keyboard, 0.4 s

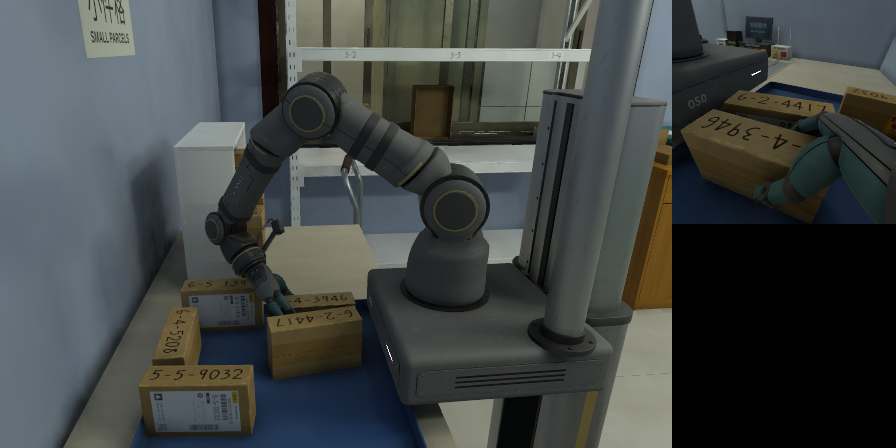R -68 461 777, 64 77 7, 10 0 -99, 53, tips 13 7 105, 18 72 106, 4 72 105. Base. Camera 527, 0 34 94, 100 -1 0

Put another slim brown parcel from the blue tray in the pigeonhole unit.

> f2 x11 thumb 0 4 0 index 0 -5 0
